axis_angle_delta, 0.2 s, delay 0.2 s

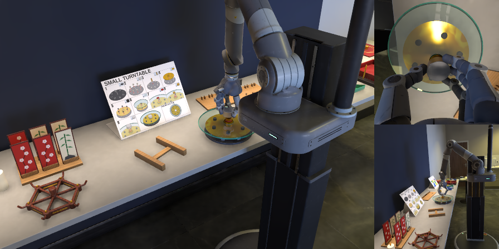R -110 -436 126, 1 -4 -100, 4 -100 4, 49, tips 0 -33 175, 30 22 176, 0 39 179, -30 24 177. Base. Camera 866 694 972, -46 -71 -53, -83 56 -4

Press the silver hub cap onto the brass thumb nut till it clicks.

position: 0.0 0.1 -1.3; rotation: -0.13 0.99 0.03 0.3; gripper: 3.4; thumb: 0.0 2.9 -1.0; index: 0.0 -0.8 -0.3; middle: 0.0 -3.0 -0.9; ring: 0.0 -1.2 -0.4
base: 0.0 0.0 0.0
